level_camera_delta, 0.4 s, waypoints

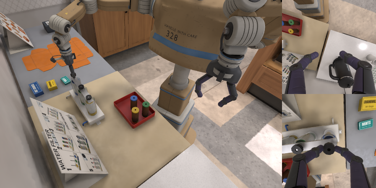R -380 692 811, 0 100 0, -44 0 90, 24, tips 0 -21 145, 0 20 146. L 248 425 394, 0 100 0, 83 0 -56, 54, tips 0 35 146, 0 -35 147. Base. Camera 888, 3 72 69, 100 -4 0

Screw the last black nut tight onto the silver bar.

R501503501500500500485t500514495i500479491 L500500500500500500501t500500500i500500500 B500500500
